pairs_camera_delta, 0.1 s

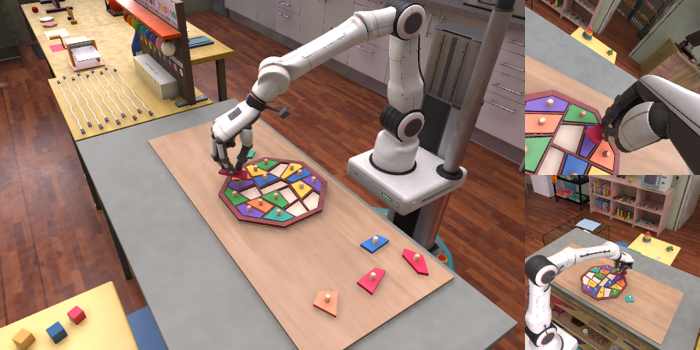R -85 -28 1206, 0 79 61, -93 22 -28, 3, tips 21 52 177, 34 76 178, 9 76 178, -14 58 87, -30 57 78. Base. Camera 797, -1 -80 -60

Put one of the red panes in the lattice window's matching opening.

position x=+31 y=+1 z=-1 rotation rx=-0.5 ry=-9.6 rz=-8.0 grip=-3 thumb thumb_x=+0 thumb_y=+4 thumb_z=-1 index index_x=-1 index_y=-3 index_z=-1 middle middle_x=+0 middle_y=-2 middle_z=-1 ring ring_x=+0 ring_y=+0 ring_z=+0 little little_x=+1 little_y=+0 little_z=+0 | base forward=+0 left=+0 turn_left=+0.0
